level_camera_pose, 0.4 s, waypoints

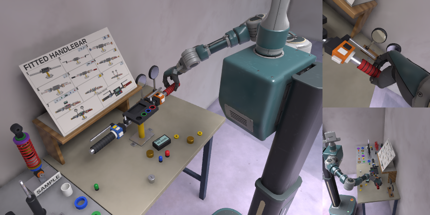R 27 769 1134, 3 100 4, -79 0 61, 27, tips 15 25 124, 23 67 125, 6 67 125, -10 43 56, -22 42 51. Base. Camera 924, -2 62 78, 100 3 0
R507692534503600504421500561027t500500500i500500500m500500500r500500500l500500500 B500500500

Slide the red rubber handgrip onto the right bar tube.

R502692527503600504421500561012t501514497i499494498m500493497r500499500l501499501
